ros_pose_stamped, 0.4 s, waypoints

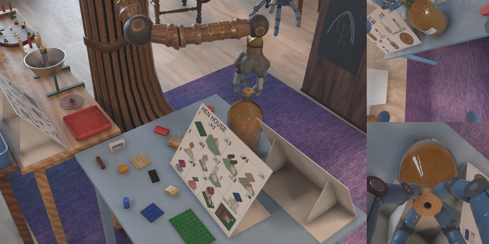R 734 -151 284, -1 0 -100, 88 -48 -1, 34, tips 0 -28 177, 27 -1 178, 0 26 178, -27 0 178. L 625 255 382, 27 -74 -61, -96 -26 -11, 195, tips 0 110 179, 110 0 179, 0 -110 179, -110 0 179. Base. Camera 1307 -1379 1257, -45 61 -65, 81 59 0
right_pose: {position: {x: 0.7342, y: -0.1508, z: 0.2845}, orientation: {x: -0.859, y: -0.512, z: 0.003, w: 0.002}}
right_gripper: {position: 0.0335}
right_thumb: {thumb_x: 0.0000, thumb_y: -0.0276, thumb_z: 0.1774}
right_index: {index_x: 0.0266, index_y: -0.0009, index_z: 0.1777}
right_middle: {middle_x: 0.0004, middle_y: 0.0256, middle_z: 0.1775}
right_ring: {ring_x: -0.0266, ring_y: 0.0001, ring_z: 0.1780}
left_pose: {position: {x: 0.6250, y: 0.2551, z: 0.3819}, orientation: {x: 0.699, y: -0.563, z: 0.378, w: 0.227}}
left_gripper: {position: 0.1954}
left_thumb: {thumb_x: 0.0000, thumb_y: 0.1098, thumb_z: 0.1788}
left_index: {index_x: 0.1099, index_y: 0.0000, index_z: 0.1788}
left_middle: {middle_x: 0.0000, middle_y: -0.1099, middle_z: 0.1788}
left_ring: {ring_x: -0.1099, ring_y: 0.0000, ring_z: 0.1788}
base: {forward: 0.0000, left: 0.0000, turn_left: 0.000}

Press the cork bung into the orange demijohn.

right_pose: {position: {x: 0.7348, y: -0.1510, z: 0.2845}, orientation: {x: -0.859, y: -0.513, z: 0.002, w: 0.003}}
right_gripper: {position: 0.0272}
right_thumb: {thumb_x: 0.0000, thumb_y: -0.0287, thumb_z: 0.1774}
right_index: {index_x: 0.0267, index_y: -0.0009, index_z: 0.1788}
right_middle: {middle_x: 0.0004, middle_y: 0.0257, middle_z: 0.1786}
right_ring: {ring_x: -0.0267, ring_y: 0.0001, ring_z: 0.1790}
left_pose: {position: {x: 0.6252, y: 0.2549, z: 0.3818}, orientation: {x: 0.699, y: -0.563, z: 0.378, w: 0.228}}
